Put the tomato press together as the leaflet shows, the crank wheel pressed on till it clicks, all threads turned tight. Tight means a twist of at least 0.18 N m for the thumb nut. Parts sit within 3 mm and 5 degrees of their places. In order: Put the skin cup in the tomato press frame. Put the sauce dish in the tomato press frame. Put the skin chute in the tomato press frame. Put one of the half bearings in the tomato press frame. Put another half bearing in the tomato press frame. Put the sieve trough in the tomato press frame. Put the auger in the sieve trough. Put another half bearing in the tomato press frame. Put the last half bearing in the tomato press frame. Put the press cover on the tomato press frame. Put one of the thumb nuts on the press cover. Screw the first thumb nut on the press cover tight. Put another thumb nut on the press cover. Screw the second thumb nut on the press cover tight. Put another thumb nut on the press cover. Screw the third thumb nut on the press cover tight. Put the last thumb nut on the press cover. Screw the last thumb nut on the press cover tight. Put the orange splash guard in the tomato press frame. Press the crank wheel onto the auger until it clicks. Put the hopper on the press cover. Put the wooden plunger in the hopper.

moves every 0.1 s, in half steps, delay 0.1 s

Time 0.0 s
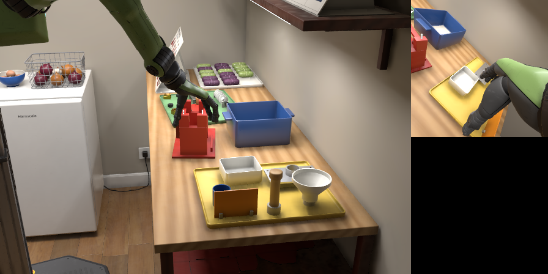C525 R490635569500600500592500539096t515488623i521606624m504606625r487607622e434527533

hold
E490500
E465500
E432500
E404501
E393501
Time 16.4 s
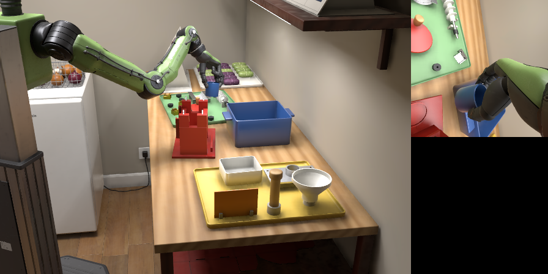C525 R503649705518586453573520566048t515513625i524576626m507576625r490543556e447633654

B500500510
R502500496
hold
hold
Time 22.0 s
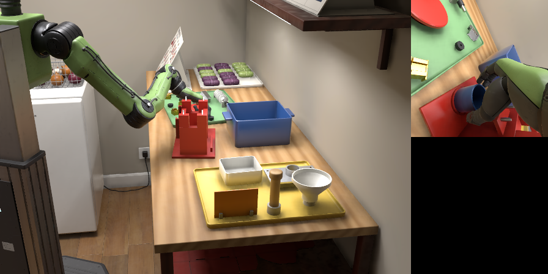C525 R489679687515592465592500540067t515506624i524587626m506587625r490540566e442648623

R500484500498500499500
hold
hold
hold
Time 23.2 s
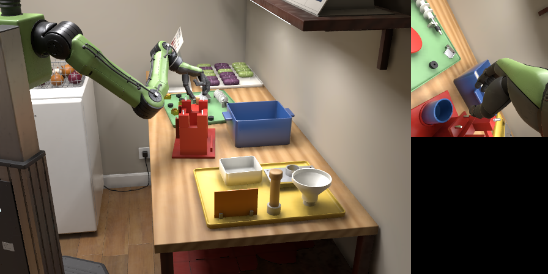C525 R492646689535589471587481546038t515519625i524573626m506573625r490540566e450639624

R498400499506490479500t500503500i500499500m500499500
R494398495507490477500t500505499i500496499m500497499
R490400493505490476500t500499500i500501500m500501500
R487402491505490478500t500499500i500501500m500500501
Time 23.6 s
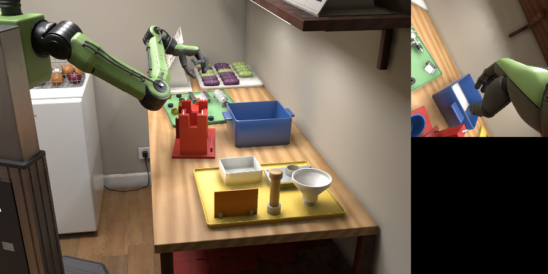C525 R492627688549584477580467550032t515524624i524570625m506571625r490540566e456630623

R483412489505492478500m500501501
R483428489504492482500
R491458491501496489500
R497484496
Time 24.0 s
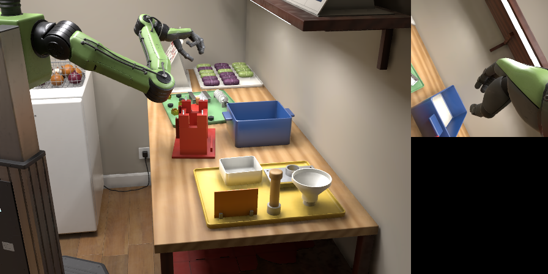C525 R489612687560578482572456553034t515522624i524572625m506572626r490540566e460624622

hold
hold
R500500500
R500492500e501490498
R500478500e501478498
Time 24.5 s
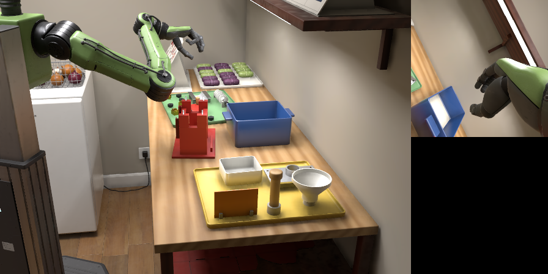C525 R489612687561578482572456554034t515522624i524572625m506572626r490540566e460623622

R500472500e501470498
R498478499e502476496
Re501490498
hold
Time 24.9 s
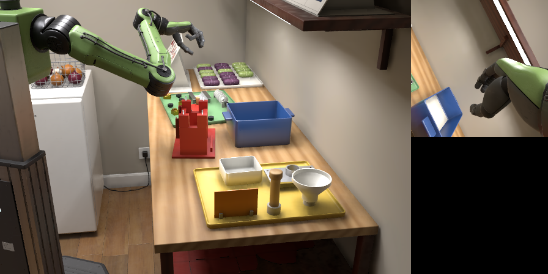C525 R489607686561578482572456553034t515522624i524572625m506572626r490540566e460619622

hold
hold
hold
B501500502
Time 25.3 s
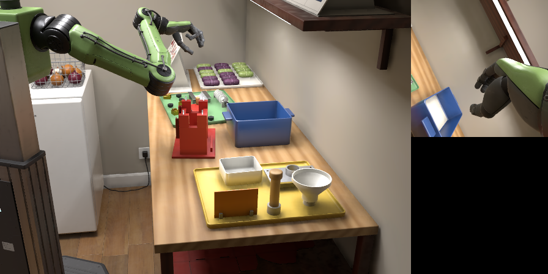C525 R489607686561578482572456554034t515522624i524572625m506572626r490540566e460619622

B507500509
B517500522
R501500507 B528501535
R500502513500500500500 B537502548
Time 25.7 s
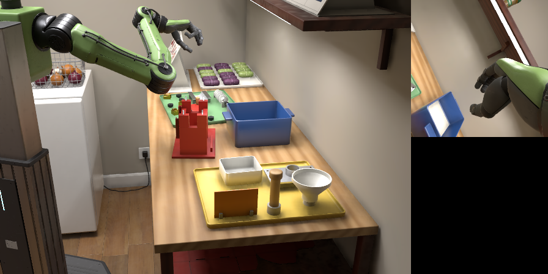C525 R487607700561578486569456557034t515522624i524572625m506572626r490540566e461619635

B545502557
B552503564
B557504571
R498500503 B560504577
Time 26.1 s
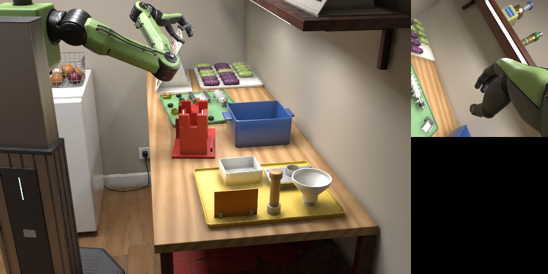C525 R471607754563578500555456571034t515522624i524572625m506572626r490540566e461619678

B562504578
B562505578
B560505576
B557504571
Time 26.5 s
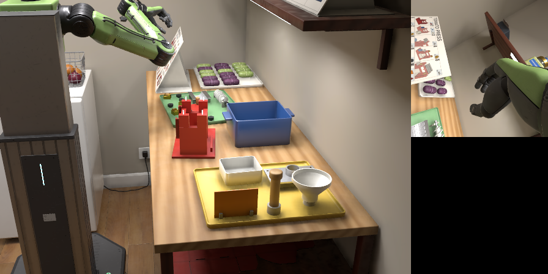C525 R442607807561578514538456582034t515522624i524572625m506572626r490540566e449619730

B552503563
B545503556
B537502546
B528502534
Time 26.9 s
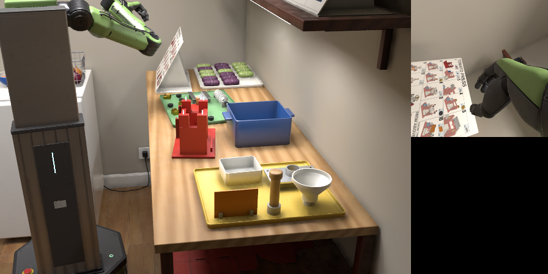C525 R417607837559578522525456586034t515522624i524572625m506572626r490540566e433619767

B518501521
R504498494 B508501509
B501501498
B499501491
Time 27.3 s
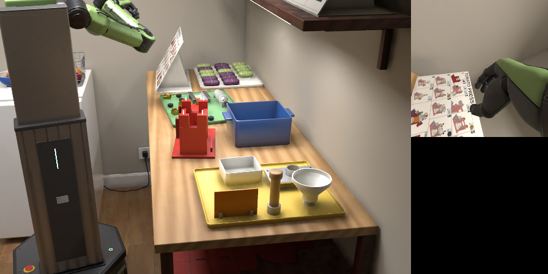C525 R411607843558578524523456587034t515522624i524572625m506572626r490540566e429619774

B499501483
B500501474
R498500501 B500501465
R502500499 B500501456
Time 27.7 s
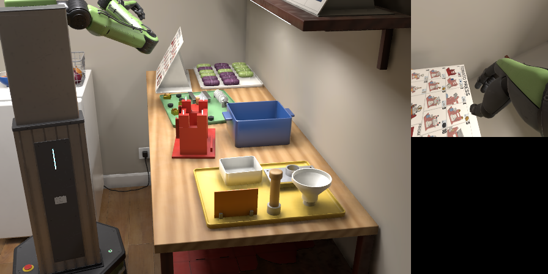C525 R421607837560578520529456585034t515522624i524572625m506572626r490540566e434619767

B500501449
R502500496500500500500 B500501443
B501501437
B501501432
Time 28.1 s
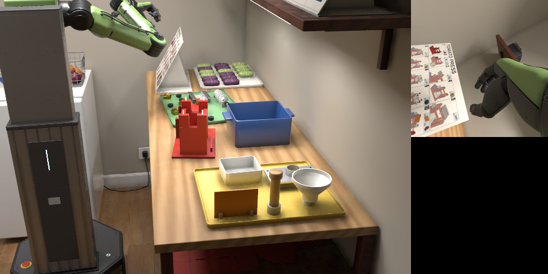C525 R447607818563577508544456578034t515522624i524572625m506572626r490540566e445619749

B500501426
B500501422
R501498496 B500501419
B501501417
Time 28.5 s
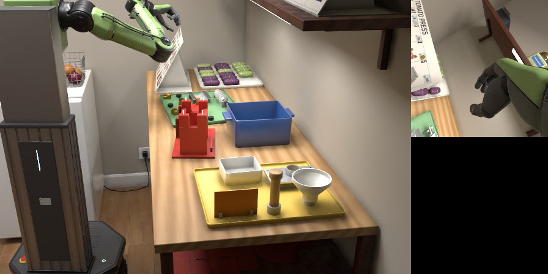C525 R469607793563577496559456567034t515522624i524572625m506572626r490540566e454619723

R500498500500500500500 B501501415
B501501414
R498500499 B501501414
B501501416
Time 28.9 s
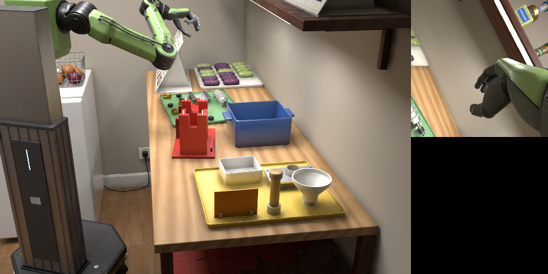C525 R491607752559577478576456548034t515522624i524572625m506572626r490540566e458619693

B501501417
B500501420
B501501423
B501501429
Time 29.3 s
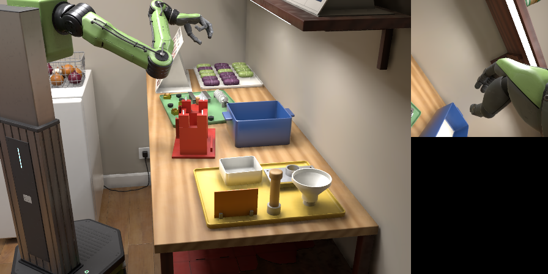C525 R500607719554577467584456532034t515522624i524572625m506572626r490540566e454619664

B501501433
B501501438
B501501445
R500498502 B501502452
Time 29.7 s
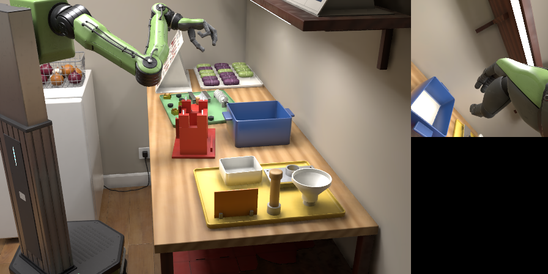C525 R501607688547577457588456516034t515522624i524572625m506572626r490540566e446619643

B501502459
B501502467
R500500502 B501502474
B501502483
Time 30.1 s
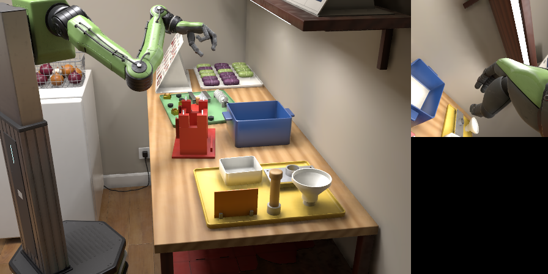C525 R500607672542578453589456507034t515522624i524572625m506572626r490540566e440619632

R500500502 B501502492
hold
hold
hold
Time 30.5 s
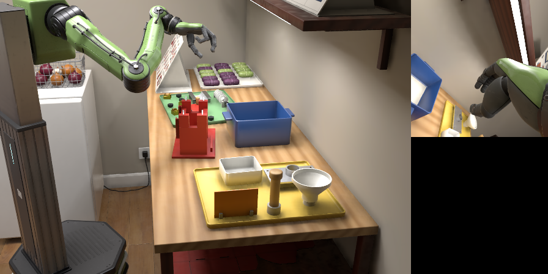C525 R500607669541578452590456506034t515522624i524572625m506572626r490540566e439619631

hold
R500468500497496492500 B500500500
R508442497496494484500
R537466486498498480500
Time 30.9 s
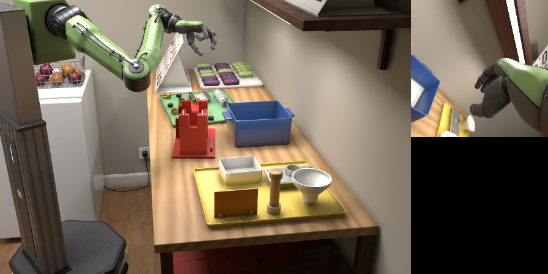C525 R500601669546574452587451508034t515522624i524572625m506572626r490540566e440616630

R571510470502500482500
R588542462504500483500
R590552458506496485500
R586558457509492487500
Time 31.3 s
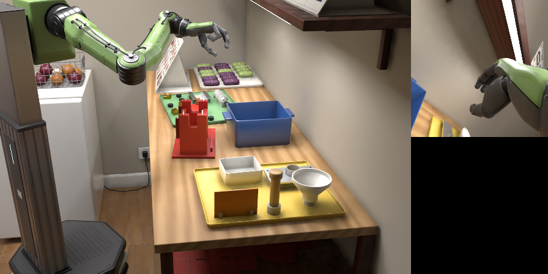C525 R517606662555569454580441508034t515522624i524572625m506572626r490540566e436606619

R582558457509488491500
R580562455512484495500
R577566452512480499500
R571568450515478504500e507404493
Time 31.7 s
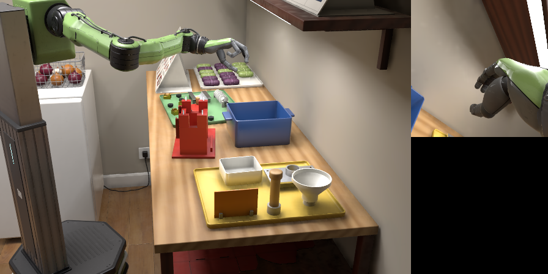C525 R536621651563570467577437512034t515522624i524572625m506572626r490540566e434591612

R561568449517476510500
R550566444518478516500e507470505
R539566433518480520500
R526564423516482520500
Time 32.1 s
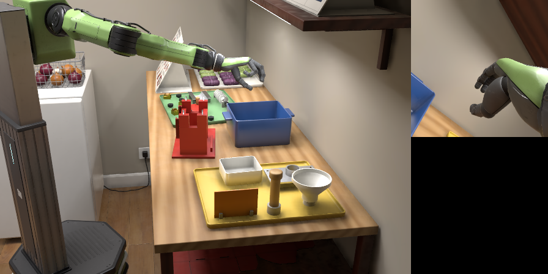C525 R546635639558580486581445517034t515522624i524572625m506572626r490540566e436582612

R511562414516482518500
R496562408516484516500
R482560407516486514500
R468560411515486512500
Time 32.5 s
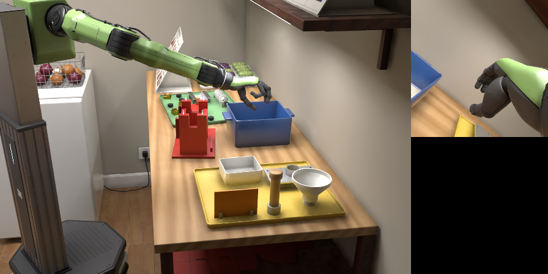C525 R545646623550587500585451520034t515522624i524572625m506572626r490540566e433589610

R457556416515484510500
R447554419513486511500
R438550424515486510500
R428548431515486508500
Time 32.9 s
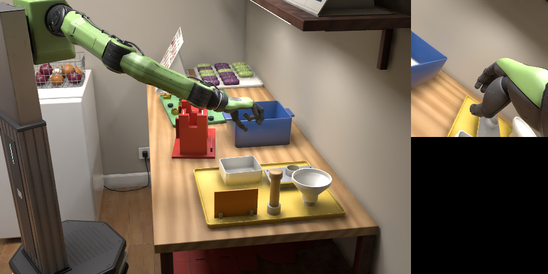C525 R532659604541590516586456524034t515522624i524572625m506572626r490540566e429598609

R423546436515488506500
R422546446513490507500
R427550458509494505500
R453560477502502500500
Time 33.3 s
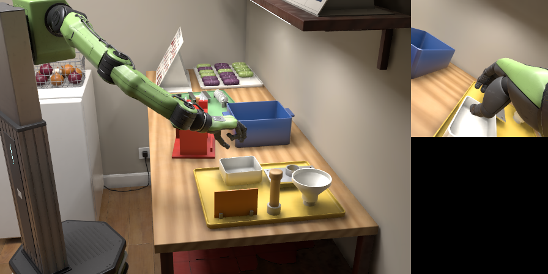C525 R518668594537589525586457526034t515522624i524572625m506572626r490540566e425607609

R481562494496508496500
R496542502496508498500
hold
R500502502
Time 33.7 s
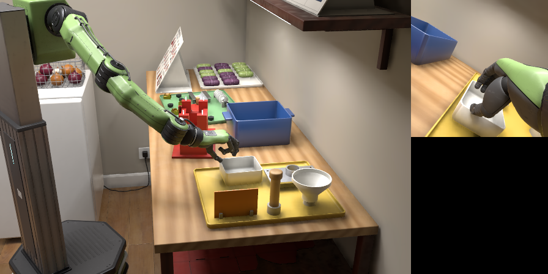C525 R515677593539589522587456523033t515523624i524572625m506572626r490540566e423613610

hold
R500502498
R492506485500504498500t500498501
R485512469500508498500
R480524464498510498500t498496501
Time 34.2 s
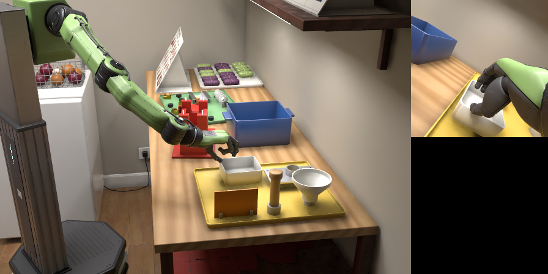C525 R514677591540589522587455522030t517527624i524572625m506572626r490540566e423614610

R483536470496512498500
R490534483496510498500t500499500
R498526496496508498500
R500516502
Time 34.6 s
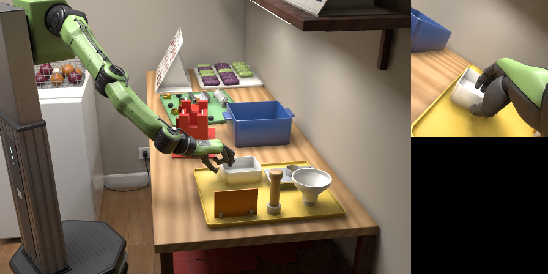C525 R511684586543589516588455516035t515522625i524572625m506572626r490540566e422619612

Rt500501500
R500500500
hold
Rt500505500i500496500m500495500
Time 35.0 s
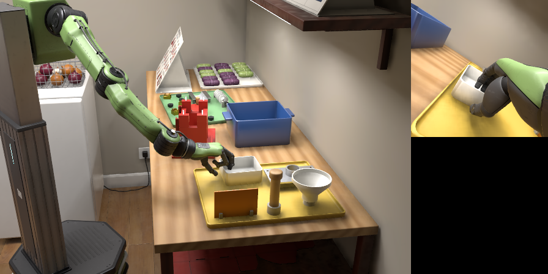C525 R511685586543589515588455516034t515522625i524572625m506572626r490540566e421619612

Rt500506500m500494500
Rt500506500i500496500m500494500
Rt500506499i500495500m500494499
Rt500505499m500494499
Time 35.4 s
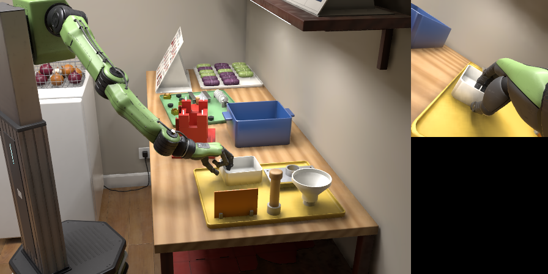C525 R511685586543589515588455516023t515528625i524568625m506566626r490540566e422619612

Rt500504500i500495500m500495500
Rt500503500i500495500m500496500
Rt500503500i500495500m500496500
Rt500504500i500495500m500495500
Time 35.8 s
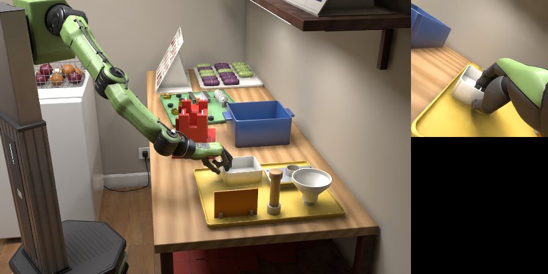C525 R511685586543589515588455516013t515533624i524561625m506559625r490540566e422619612

Rt500504500i500495500m500495500
Rt500504500i500495500m500495500
Rt500504500i500495500m500495500
Rt499504500i500495500m500499500
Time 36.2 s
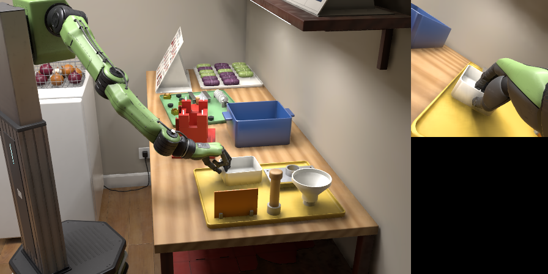C525 R511685586543589515588455516003t516537624i524556626m506554626r490540566e422619612

Rt500502499i500499499m500498499
Rt500507497i499497498m499496497r500500499
Rt501512495i498495497m499494496r500500497
R500496500t501513496
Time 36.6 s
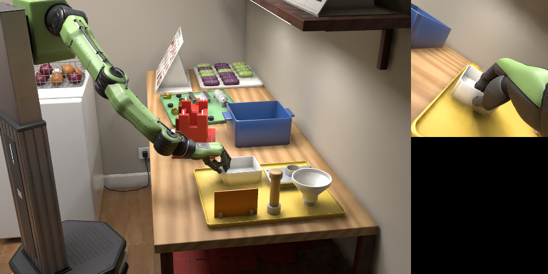C525 R511685586543589515588455516001t515538624i524554625m506553625r490540565e421619612

R500482500502496500500i499495498m500494497r500500497
R502466500504492500500t501511496r500500497
R505448506504486502500i499494498
R508436517505480506500r500500497
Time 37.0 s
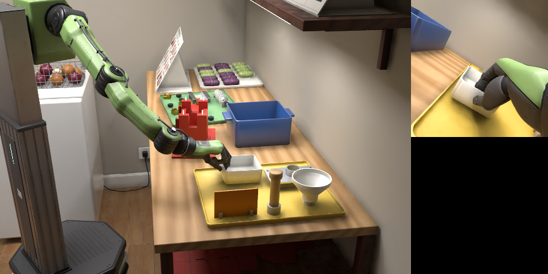C525 R512681586542589518587455518000t515539624i524554625m506554625r490540561e422615611

R514432539507476507500
R521436560509476509500r500501497
R528448575519486508500
R535458583529496507500
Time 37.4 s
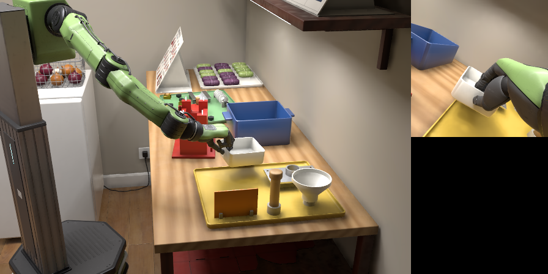C525 R516666598532589532586459529000t515539624i524554625m507553625r490541558e425605608

R537462583535502506500r500501499
R535460581535502506500
R530460573531502507500
R523466562527500505500r500501499
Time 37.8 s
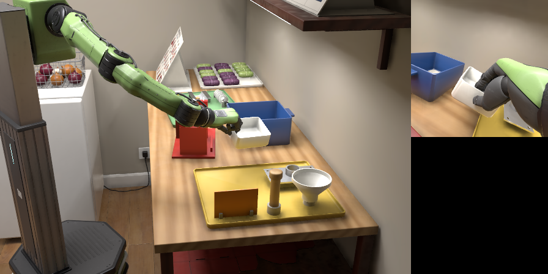C525 R522659614529582550588457519000t515539624i524554625m507553625r490542557e427603609

R512478537516500502500
hold
R500498500
hold
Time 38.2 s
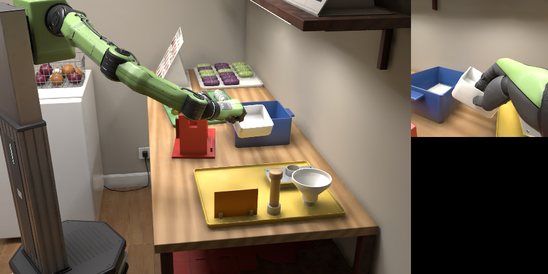C525 R524655620527577558589458515000t515539624i524555625m506553625r490543556e428603609

hold
R500490502e500492500
R500474502e500476500
R498464500e500466500
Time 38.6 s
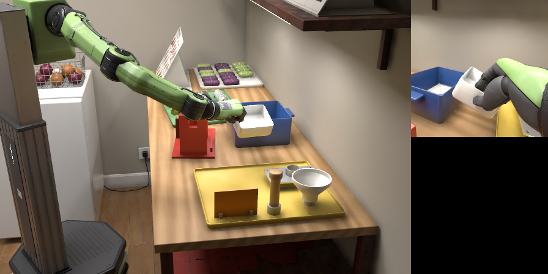C525 R525653620527577558589458515000t516539624i524555625m506553625r490543556e428601609

R498470500e500470500
R498484500e500486500
hold
R500500500
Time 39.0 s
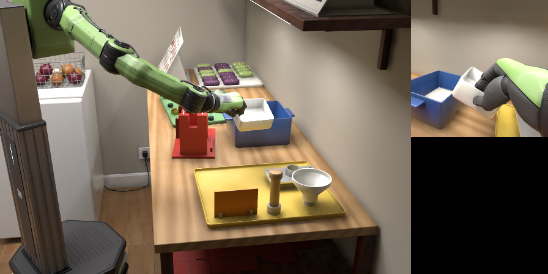C525 R524649620527577557589458515000t516539624i524555625m506553625r490543556e428597609

hold
hold
hold
B500500494
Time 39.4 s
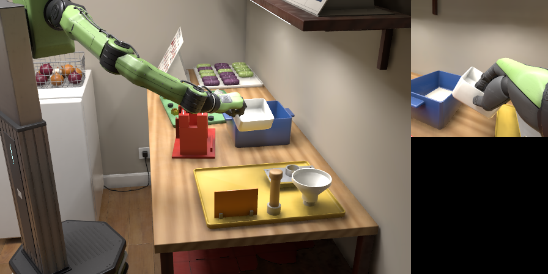C525 R524649620527577558589458515000t516539624i524555625m506553625r490543556e428597609

B500500482
R500498498 B500500467
R497498494 B500500453
B500500442
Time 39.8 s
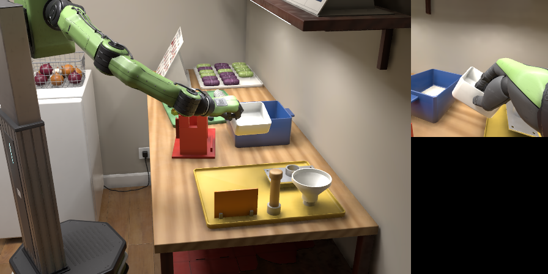C525 R518649605532577555590458507000t516539624i524555625m506553625r490543556e421597602

B500500433
R498500499 B500500427
B500500424
Rm499496498 B500500423
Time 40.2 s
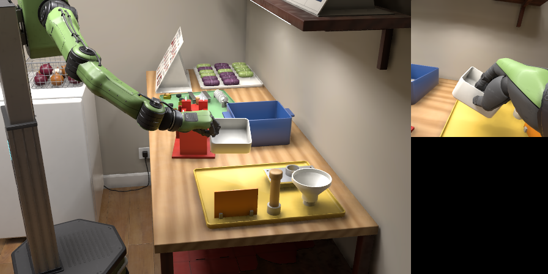C525 R495649569542577547590458489000t516539624i524555625m506553625r490543556e399597587

B500500425
B500500430
B500500438
R501498502 B501500448
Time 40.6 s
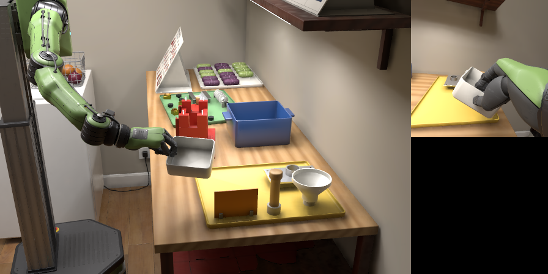C525 R465649539551577538585457470000t515539624i524555625m506553625r490543556e376597576

R502498503 B501500460
B500500473
R504498502 B499500487
R504498505 B493500497
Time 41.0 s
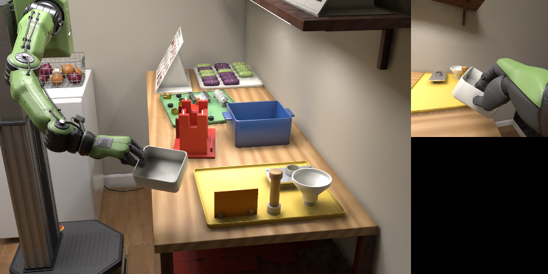C525 R451649528555577533583457463000t515539624i524555625m506553625r490543556e365597573

B480500501
B464500502
R489494499 B451500502
B445500501
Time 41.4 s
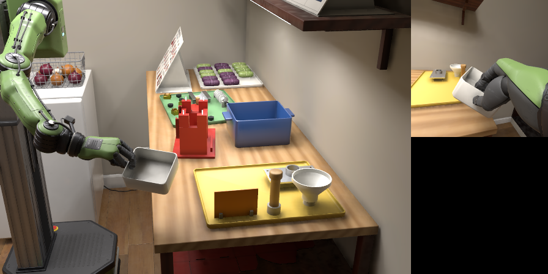C525 R440650527554577533583458463000t515539624i524555625m506553625r490543556e352597571

B446500501
B453500501
B466500501
B483500500
